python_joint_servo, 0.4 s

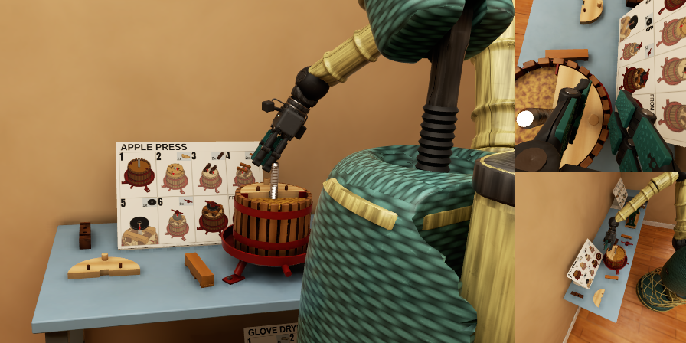R joints 161 20 8 112 8 -37 112, 707 -183 267, 23 44 -87, 88 -48 -1, 34. Torso joints 484. Camera -387 574 591, 80 -54 -26, -55 -83 5
arm.servo_j([2.814, 0.350, 0.143, 1.958, 0.137, -0.644, 1.955])
arm.gripper.move(0.034)
torso.move(0.484)

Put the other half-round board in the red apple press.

arm.servo_j([2.733, 0.292, 0.277, 1.841, 0.133, -0.724, 1.952])
arm.gripper.move(0.050)
